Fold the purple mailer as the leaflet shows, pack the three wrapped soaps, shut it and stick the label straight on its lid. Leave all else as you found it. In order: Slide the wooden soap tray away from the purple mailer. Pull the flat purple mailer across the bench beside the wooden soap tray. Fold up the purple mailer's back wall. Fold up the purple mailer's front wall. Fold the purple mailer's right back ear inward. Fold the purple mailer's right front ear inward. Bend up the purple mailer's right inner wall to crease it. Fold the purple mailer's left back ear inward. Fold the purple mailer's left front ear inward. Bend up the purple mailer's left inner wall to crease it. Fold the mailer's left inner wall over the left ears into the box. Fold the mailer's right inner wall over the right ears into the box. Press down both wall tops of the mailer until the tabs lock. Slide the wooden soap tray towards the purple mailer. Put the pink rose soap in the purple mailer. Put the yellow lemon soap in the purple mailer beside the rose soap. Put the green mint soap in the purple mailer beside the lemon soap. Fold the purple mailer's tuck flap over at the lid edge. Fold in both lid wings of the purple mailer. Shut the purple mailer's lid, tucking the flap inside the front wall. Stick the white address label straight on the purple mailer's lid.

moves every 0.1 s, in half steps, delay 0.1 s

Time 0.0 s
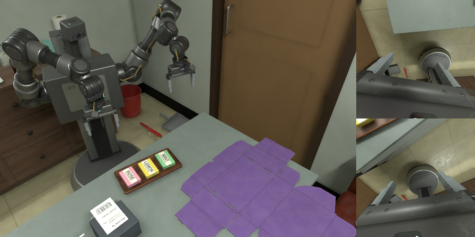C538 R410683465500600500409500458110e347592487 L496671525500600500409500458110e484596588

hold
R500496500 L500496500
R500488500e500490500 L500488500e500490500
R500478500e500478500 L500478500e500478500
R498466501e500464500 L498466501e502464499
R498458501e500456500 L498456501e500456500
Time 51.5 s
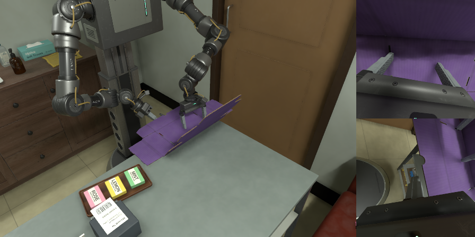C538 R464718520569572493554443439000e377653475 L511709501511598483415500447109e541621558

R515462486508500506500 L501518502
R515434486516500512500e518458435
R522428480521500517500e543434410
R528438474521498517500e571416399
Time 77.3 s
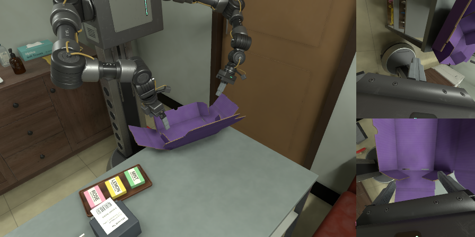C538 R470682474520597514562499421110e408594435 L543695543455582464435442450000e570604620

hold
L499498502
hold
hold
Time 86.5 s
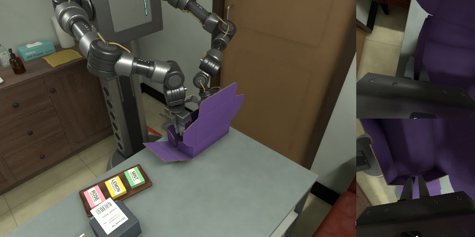C538 R493688461507600506568500427015e434592445 L537704498532588465426500433009e552620572

R455478479512534489500
R452478475513536488485 L502508499
R447482470516536490500
R438486462519534493500
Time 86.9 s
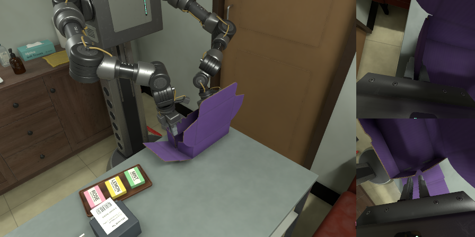C538 R484683456517598511549501413014e415592436 L537704498532588465426500433009e552620572

R431490456521532494500e398498473
R428492453524532496500
R428492453524532496500
R432494454524532496500
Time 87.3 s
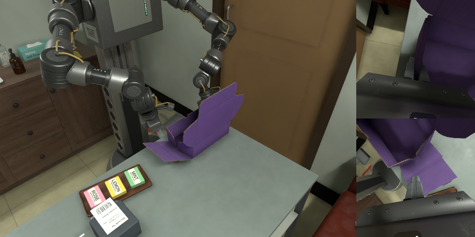C538 R470681448524595520528513405000e395592432 L537704498532588465426500433009e552620572

R437506457524532496500
R442524459524532496500
R452546465524530496500
R462564473526530495500
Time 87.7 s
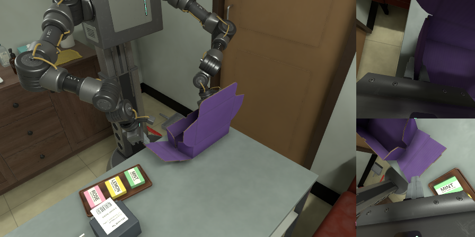C538 R458683439532590529508528404000e380596432 L537704498532588465426500433009e552620572

R475570484526530495500
R488562493524530498500
R508546508521530503500
R524528521518528506500
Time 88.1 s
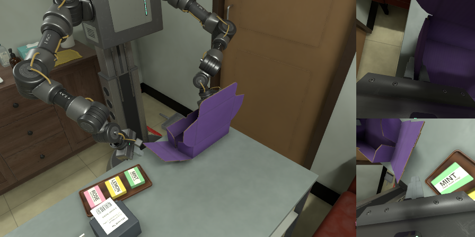C538 R453696437541584537489544411000e378605435 L537704498532588465426500433009e552620572

R524516521512518505500
R513508511507510502500e506504500
R507504502
hold
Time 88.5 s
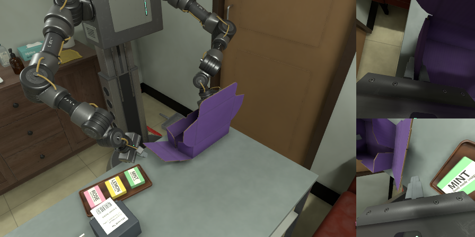C538 R456699440543582538478551417000e379607436 L537704498532588465426500433009e552621572

R502500499
hold
hold
R526478520506512507500
R552454540514526513500
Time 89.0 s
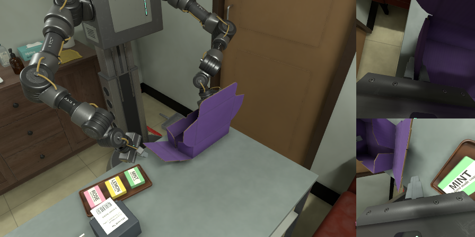C538 R458697441543582538475551418000e380607436 L537704498532588465426500433009e552621572

R569438550516532514500
R569438550516530514500
R576446555516528512500
R581456557516526512500
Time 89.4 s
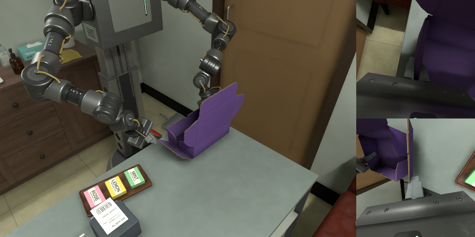C538 R470684451543582538453556432000e384605435 L538704499532588465426500432009e552621572

R586470560514526513500e565504504
R583484557513524511540
R556504525508516508540
R525518493503506503540
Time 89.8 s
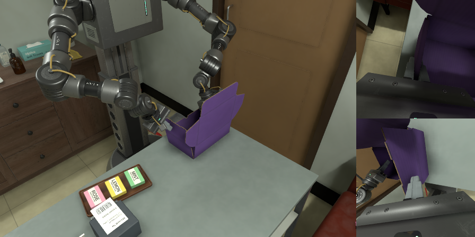C538 R485680461543582538440557444000e396607436 L538704499532588465427500432009e552621572

R516530492500502500540
R528534511499500496538
R536540526492500492500
R538544525484500488508
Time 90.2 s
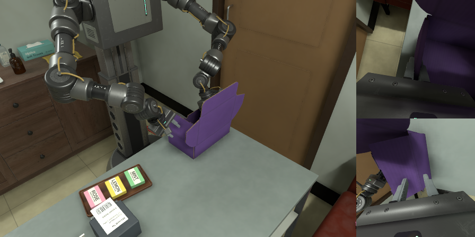C538 R489686462544582536440557444049e400611439 L538704499533588465427500432009e552621572

R529542515472500489500
R520538505466502495495
R512538497461506500500
R509540494462508504495
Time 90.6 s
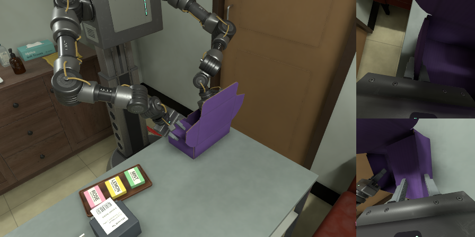C538 R493693464549586518442547434045e401615441 L538704499533588465427500432009e552621572

R508542492460508506500e531514515
R511544493461510508500
R510544491463512510500
R506540490464514512496
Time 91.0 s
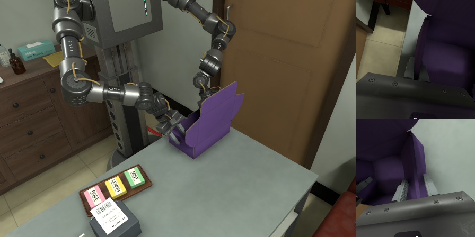C538 R495700462544589491435525428041e408618445 L538704499533588465427500432009e552621572

R505534488466514513500
R504524493468514512495 L498508499501502502500
R502514493476512512497
R501508496486508510490
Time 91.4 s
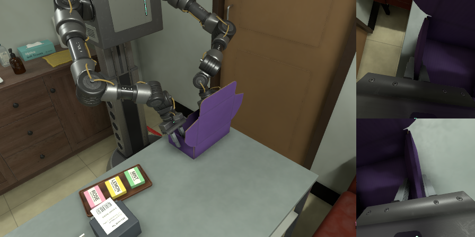C538 R495704461535588468427504432033e418622451 L538704498533588465427500432009e552621572

R496504491495504505485
R490500486499502502490
R488498487500502500490e493492489
R488498487499502502490 Le501496496
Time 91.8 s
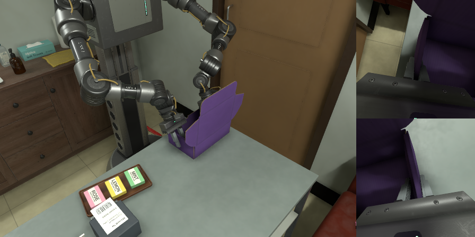C538 R494704459533588466426501433024e418622451 L537704498532588465427500432009e552621572

R493498489499500502490
R496500491499500502484
R498508494
R501510498
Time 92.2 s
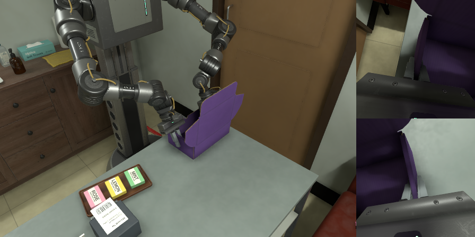C538 R493704458533588465426501432009e418621450 L537704498533588465427500432009e552620571

R502510499499502502497
R502510499501502502497
R501510498501502502497
hold
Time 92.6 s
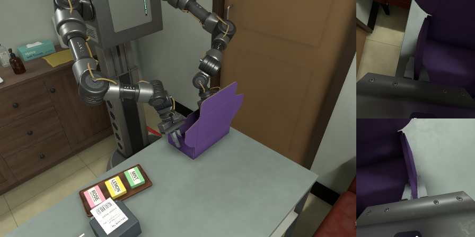C538 R493704458532588465426500432009e418621450 L537704498533588465427500432009e552620571

hold
R502512499 L500510500
L502512499501504502500
R502514499
R501514498501504502504 L502512499502502499504
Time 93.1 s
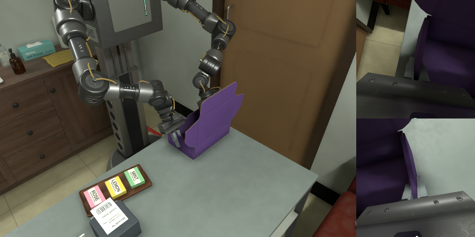C538 R493704458532588465426500432009e418621450 L537704498532588465427500432009e552620571

R499512496494508508500 L504510501507498494500
R498510494489510513500 L507508504512494491500
R499508496490508511500 L506502500508494492500
R497508497 L501506502
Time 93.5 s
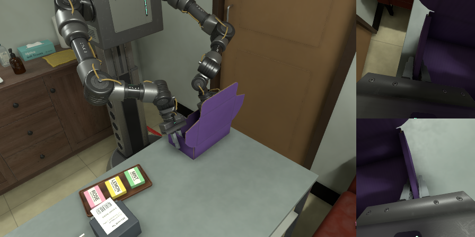C538 R493705458526588460424493435016e423623453 L538705498537588471429507430015e548621567

R496512499 L499510502
R496518499499502502497 L499516502
R498520499499502502506 L501518502
R497520497 L501518502
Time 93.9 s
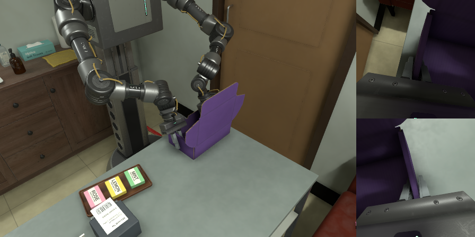C538 R493706458526588460424493435015e422623453 L538706498537588471429507430015e548622567

R497522497
R497520497497504505510 L501516502501500498506
R495520495493506506506 L502516501505498495500
R497520495492508508500 L503518503506496492500
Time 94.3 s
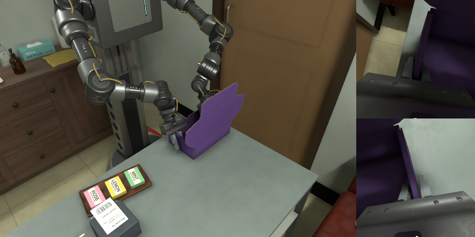C538 R492707457524588460423492436025e423624454 L538707499538588472429508430021e548622566

R497520497 L502518501504496493500
R499524496 L502520499
R499526496494502502500 L501522498
R499524496494502502506 L501522498499498496507
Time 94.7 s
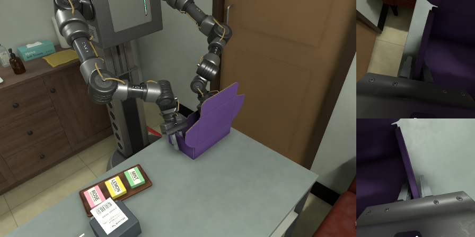C538 R492707457522588458423489437022e425624455 L538707499539588474430511430021e546623565

R501518498496502499500 L501514498
R501508498497500497518 L499504496496500499512
R504492499502496491500 L498490494490504503500
R504480501505494486500e472482472 L497476495486508508500e532480527
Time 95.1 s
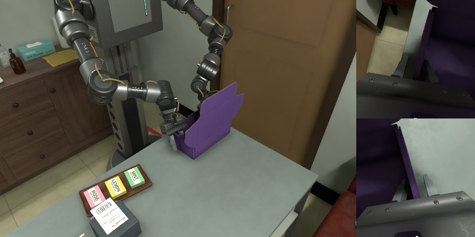C538 R492706458523589460423492436040e423624454 L538706499537589473429508430040e548622567

R504480499503494489500e477482477 L499476496
R501486502
L498498499498500501500
R500500500
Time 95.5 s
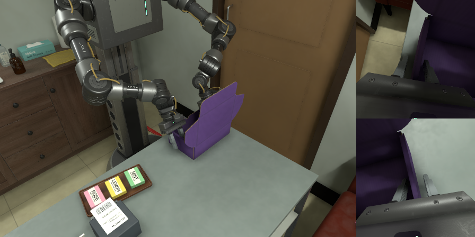C538 R492704458529588462425496434040e420622451 L538703498534588467427503432040e551620569

hold
R503502495500500500473 L502502499501498498473
R507502488497500503500 L503502495503494495500
R509502485495500505500 L502502493505492495500
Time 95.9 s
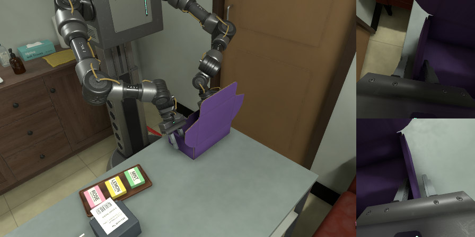C538 R493704457528588462425495434020e421622451 L538704498536588469428505430032e550620568

R506506490495500505500 L503506497505494495500
R501510496497502503497 L502510501
R499514498 L503514503
R498518499 L502518501
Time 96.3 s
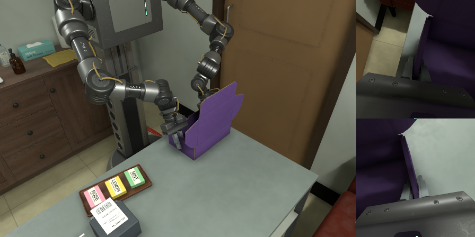C538 R494704455527588460425493434014e423622452 L538704497538588471430507429015e548621566

R498522499499502502496 L502520501
R498524499499502502508 L504518501
R498526499 L504518501
R498522499 L504518501
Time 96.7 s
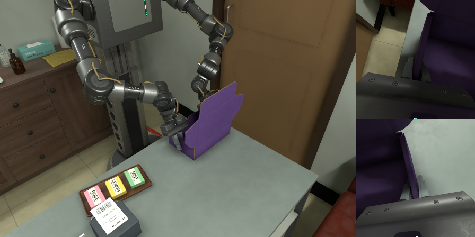C538 R494706455528588461425494434014e422622452 L538706497538588470430507429015e548622566

hold
R498518499495504505510 L504516501505496497506
R497518497492506508507 L507516502507494494500
R497518497492506508500 L507518502506494492500
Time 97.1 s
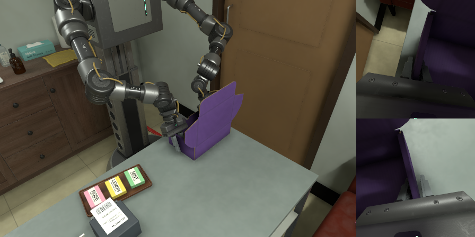C538 R493707455524588459425491435025e424623454 L539707498539588473431509428021e547622565

R499520498 L506518500504496493500
R502520499 L504520499
R501522498 L504522499
R501524498 L504524499
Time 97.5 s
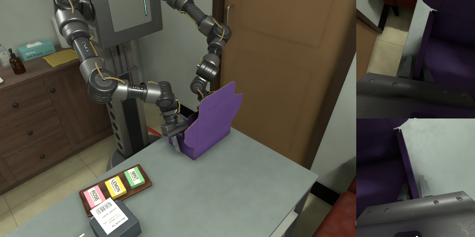C538 R493707455522588459424489436022e425623455 L539707498540588475431511428021e546623564

L504524499
R503526497
hold
hold
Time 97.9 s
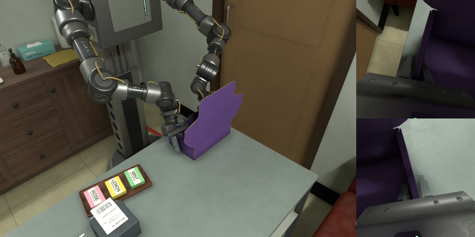C538 R493707455522589459424489436022e425624455 L539707498540588475431511428021e545623564

R503514497495502497506 L503514497497498497507
R504504499497500495518e495498495 L503504495496500499519
R506488500501496489500e483488482 L501488496490504503500
R507476502507492486500 L500476494487506505500
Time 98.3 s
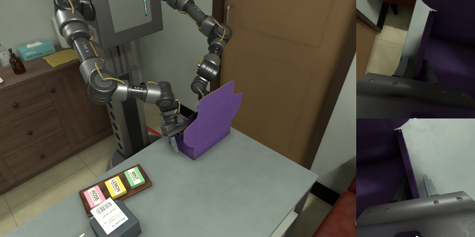C538 R493707455524589461425492435040e424623453 L539706498538589473430508429040e547622566

R504476501 L499478496489506505500
hold
R501496502499500498500
hold
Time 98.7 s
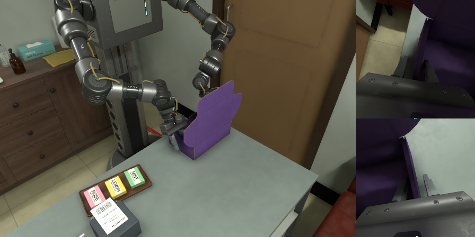C538 R494703456529588463426497433040e421621450 L538703497535588468428503430040e550621569

R500502500
L500500500
hold
R498502501
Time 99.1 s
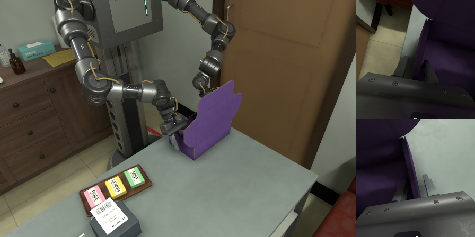C538 R494703456530588463426497433040e420621450 L539703497535588468428503430040e550621569

R498502501
hold
hold
hold
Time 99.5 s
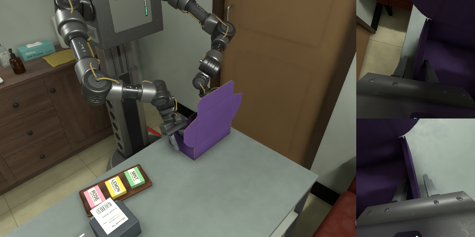C538 R494704456530588463426497433040e420621450 L539703497535588468428503430040e550621569

R501454502 L500454500e508478492
R498412501500498500500 L499410502e517460487
R489398499501492502500 L498392509502508499500e525450491
R473422501500484506500 L495412522506518498500e530442494
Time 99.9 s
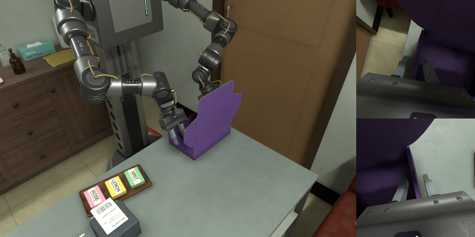C538 R493691456530588464428497431040e420616447 L538690498534588467427503432040e553615568

R462444497500472508500e472456466 L497430530507530496500e538428504
R451464494501464510530e456448460 L499448535507536496490e543424516
R434482478501464512500e433454456 L506464530501540498500e547446546
R423494460502464514500e411466459 L513472519494540502500
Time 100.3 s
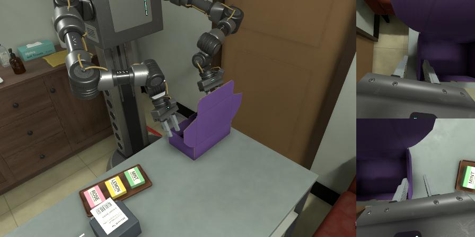C538 R484682454532590471444493417055e412606440 L538678504528588463414507450035e561602571

R415506444504466514500e392478466 L521478511488540503500
R411514434504466514500e386480474 L528480503486540504500
R408518431504468514500e394480482 L531482500485540504500
R407518427502468514500e402478488 L532480498485540504500
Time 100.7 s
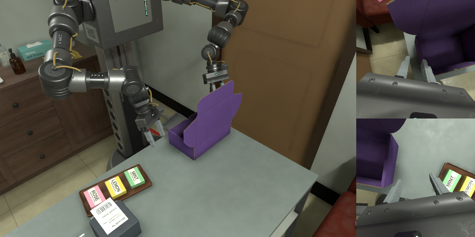C538 R466684442528594480466490406070e391602434 L543674505514585450403502475030e569600590

R409518429502468514500e414480494 L535478499485538504500
R411518430504468514500e421482498 L535476499483538505500
R409518429504468514500e432478499 L537474499483540505500
R409518429501468512500e440478501 L536474497484540502500
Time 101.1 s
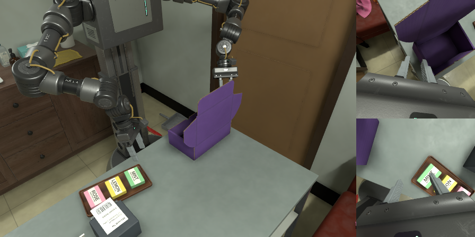C538 R448688427523596487488490401070e375598433 L550670505497579439400498502030e572598604

R409518429501468512500 L534474495484540502500
R409518429502468514500 L532476496485538504500
R411516428502468514500 L532476496485538504500
R409518429502468514500 L533474493485540504500
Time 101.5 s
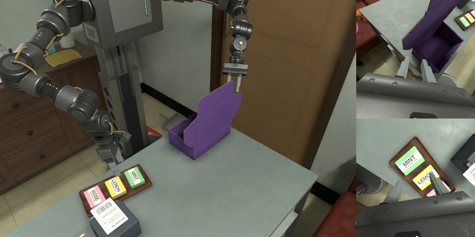C538 R430692413517598493512491401070e367595434 L557665504478572434404497529030e573595609

R410518431502468514500 L531476494486540504500
R411518430502468514500 L529476492486538504500
R410518431502468514500e513492495 L527478491486538504500
R411518430502468514500 L525480491486538504500
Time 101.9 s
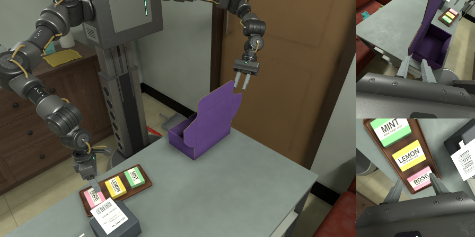C538 R412695399508600498534495406070e366593434 L563660502459565436416499554030e573592605

R416516433501470512500 L523480492487536505500
R425516441501474512500 L519484493489532505500
R446510458500480508500 L513486493492524502500
R471504477 L507492496496514501500
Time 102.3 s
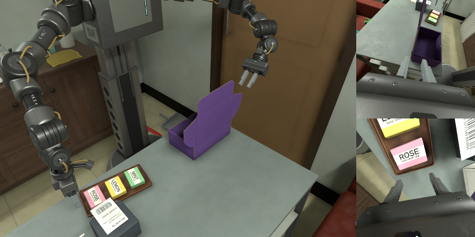C538 R397698387501600500551499414070e372595433 L567656501444559442430502571030e572589594

R490500492501496502500
hold
hold
hold
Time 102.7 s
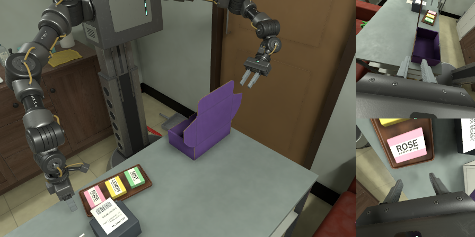C538 R396698386500600500552500415070e373595433 L567656501442558443431502573030e572589592

hold
hold
hold
L499498502
